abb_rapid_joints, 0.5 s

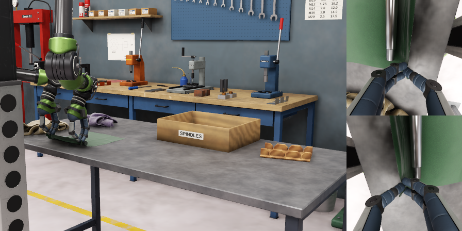R joints -34 -21 101 19 -107 36, 229 -88 41, 12 0 -99, 99 -1 12, 0, tips 0 -7 145, 12 4 147, -12 4 147. L joints -31 -23 103 17 -108 32, 227 108 46, 13 0 -99, -99 1 -13, 0, tips 0 6 145, 12 -2 147, -12 -5 147. Torso joints 839. Base. Camera -970 -1495 458, 78 60 -17, 61 -80 0
T_ROB_R: MoveAbsJ [-34.5,-20.8,100.9,19.3,-107.3,36.2], vmax, fine, tool0;
T_ROB_R: g_MoveTo 0.0;
T_ROB_R: Set_thumb [0.0,-7.2,145.3];
T_ROB_R: Set_index [11.5,3.9,146.6];
T_ROB_R: Set_middle [-11.5,4.1,147.2];
T_ROB_L: MoveAbsJ [-31.2,-23.1,103.4,16.6,-108.2,31.7], vmax, fine, tool0;
T_ROB_L: g_MoveTo 0.0;
T_ROB_L: Set_thumb [0.0,5.5,145.4];
T_ROB_L: Set_index [11.5,-2.3,147.1];
T_ROB_L: Set_middle [-11.5,-4.5,146.7];
Set_torso [839.3];
Set_base [0.0,0.0,0.0];

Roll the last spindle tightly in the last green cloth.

T_ROB_R: MoveAbsJ [-31.9,-18.7,102.5,16.5,-109.3,34.3], vmax, fine, tool0;
T_ROB_R: Set_thumb [0.0,13.7,134.5];
T_ROB_R: Set_index [11.5,-11.0,138.9];
T_ROB_R: Set_middle [-11.5,-13.2,138.2];
T_ROB_L: MoveAbsJ [-28.8,-21.7,107.0,13.4,-109.4,29.9], vmax, fine, tool0;
T_ROB_L: g_MoveTo 0.2;
T_ROB_L: Set_thumb [0.0,-15.3,134.0];
T_ROB_L: Set_index [11.5,14.0,138.2];
T_ROB_L: Set_middle [-11.5,10.8,138.6];
